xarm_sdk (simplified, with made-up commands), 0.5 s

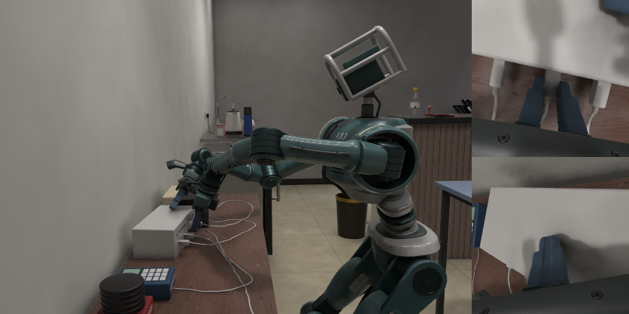R 650 -27 911, 42 60 -69, 34 -80 -49, 0. L 574 9 850, 34 -4 -94, -11 -99 0, 16. Base. Camera 405 1289 1269, 3 -99 -15, -100 -2 -2
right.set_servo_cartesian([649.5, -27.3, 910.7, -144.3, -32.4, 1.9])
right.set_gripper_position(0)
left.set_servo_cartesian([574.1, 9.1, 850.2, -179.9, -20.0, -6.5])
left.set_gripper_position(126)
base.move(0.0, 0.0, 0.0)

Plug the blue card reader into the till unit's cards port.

right.set_servo_cartesian([653.1, -27.6, 906.7, -144.2, -32.0, 1.9])
right.set_gripper_position(39)
left.set_servo_cartesian([577.7, 8.9, 847.2, -179.9, -20.0, -6.5])
left.set_gripper_position(3)
base.move(0.2, -0.2, 0.0)
